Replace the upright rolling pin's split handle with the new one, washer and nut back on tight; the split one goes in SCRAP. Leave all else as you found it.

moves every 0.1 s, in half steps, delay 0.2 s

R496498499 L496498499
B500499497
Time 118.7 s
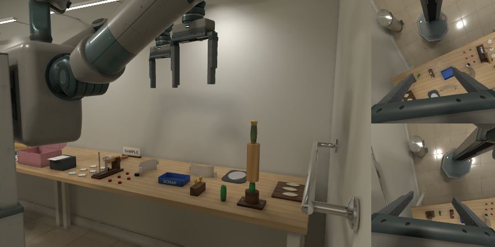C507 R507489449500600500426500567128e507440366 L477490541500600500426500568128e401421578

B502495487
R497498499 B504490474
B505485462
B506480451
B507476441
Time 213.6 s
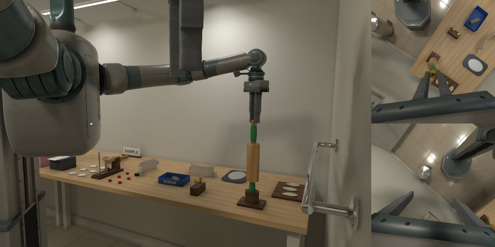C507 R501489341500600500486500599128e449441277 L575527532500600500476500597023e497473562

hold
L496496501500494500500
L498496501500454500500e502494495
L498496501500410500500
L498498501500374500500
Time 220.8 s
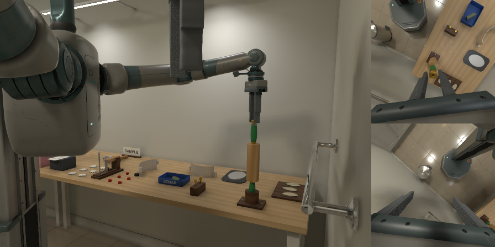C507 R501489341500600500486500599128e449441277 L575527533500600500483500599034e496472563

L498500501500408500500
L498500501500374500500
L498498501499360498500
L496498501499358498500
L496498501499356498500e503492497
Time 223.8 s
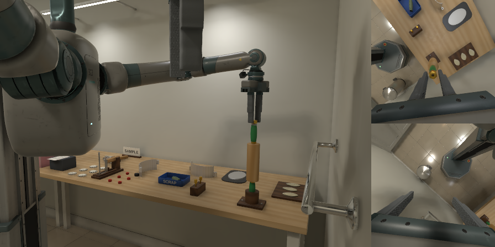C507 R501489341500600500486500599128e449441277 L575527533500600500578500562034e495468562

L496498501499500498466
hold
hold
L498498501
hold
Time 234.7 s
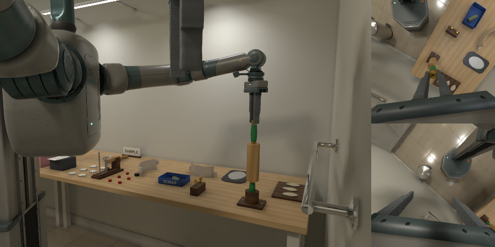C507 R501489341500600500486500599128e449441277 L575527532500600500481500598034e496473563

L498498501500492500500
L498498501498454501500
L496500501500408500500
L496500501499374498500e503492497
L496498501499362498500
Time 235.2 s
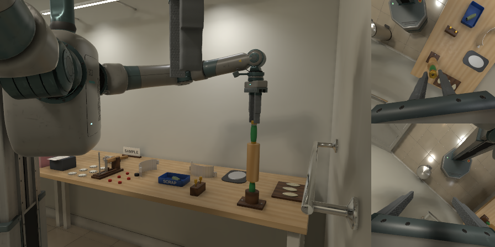C507 R501489341500600500486500599128e449441277 L575527533500600500471500596034e496473563

L498496501499358498500
L498498501500356500500
L498500501500356500500
L498500501500356500500
L496498501499356498500
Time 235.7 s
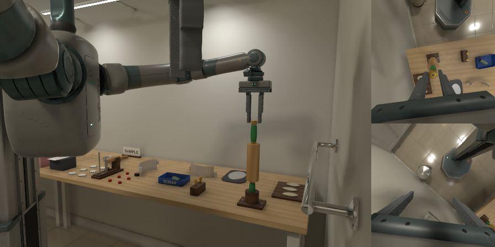C507 R501489341500600500486500599128e449441277 L575527533500600500407500537034e496472563

L496498501499356498500
L496498501499356498500
L498498501499356498500
L498498501499356498500e503494497
L498498501500356500500
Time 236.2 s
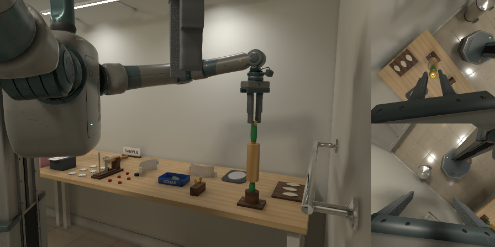C507 R501489341500600500486500599128e449441277 L575527533500600500428500431034e496472563

L496498501500356500500
L496498501500356500500
L496498501499356498500
L498498501499354498500
L498498501499354498500
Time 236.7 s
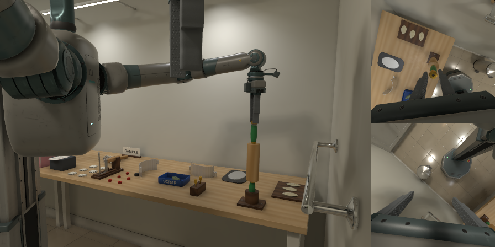C507 R501489341500600500486500599128e449441277 L575527532500600500524500403034e496471563

L498498501500356500500e501494496
L496498501500356500500
L496498501500356500500
L496498501500356500500
L498498501500360500500
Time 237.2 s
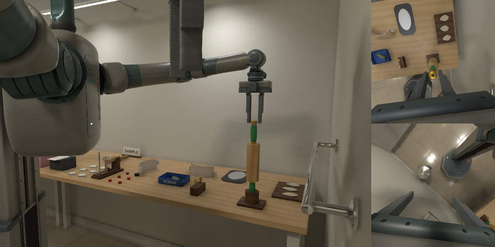C507 R501489341500600500486500599128e449441277 L575527533500600500596500472034e495470563

L498498501500382500500
L498500501500410500500
L496500501499444498500
L496498501499468498500e503492497
L496498501500484500500
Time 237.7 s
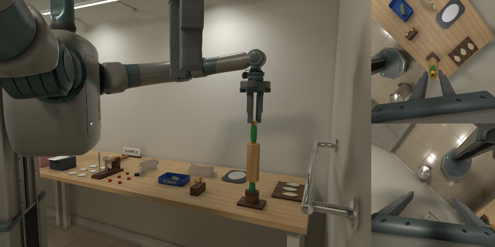C507 R501489341500600500486500599128e449441277 L575527533500600500583500555034e495469563

hold
hold
L498498501500500500466
hold
hold
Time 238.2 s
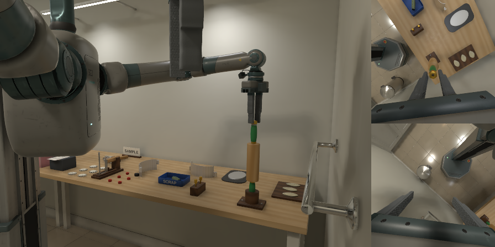C507 R501489341500600500486500599128e449441277 L575527532500600500577500564034e495468562

hold
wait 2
L496498501500546500500
L496498501500592500500
L496498501500626500500
L496498501500636500500
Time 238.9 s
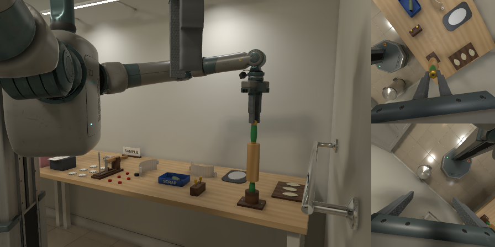C507 R501489341500600500486500599128e449441277 L575527532500600500589500546023e495468563

L496498501500640500500
L498498501500642500500
L498498501500642500500
L498498501500640500500
L496498501500640500500
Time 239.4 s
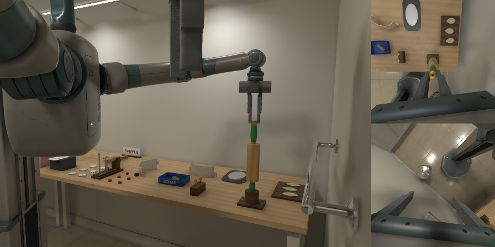C507 R501489341500600500486500599128e449441277 L575527533500600500591500459023e495470563

L496498501500640500500
L496498501500642500500
L496498501500642500500e506498494
L498498501502642499500
L498498501502640499500
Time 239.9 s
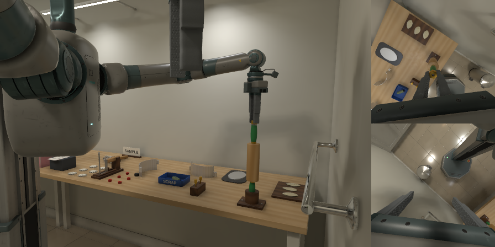C507 R501489341500600500486500599128e449441277 L575527533500600500503500400023e495471563

L498498501502640499500
L499498503500640500500
L497498503500642500500
L497498503502642499500
L496498501502642499500
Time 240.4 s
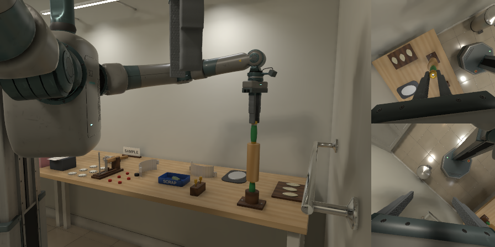C507 R501489341500600500486500599128e449441277 L575527532500600500422500437023e496471563

L496498501502638499500
L498498501500626500500
L498498501500610500500
L498498501500582500500
L496498501500558500500
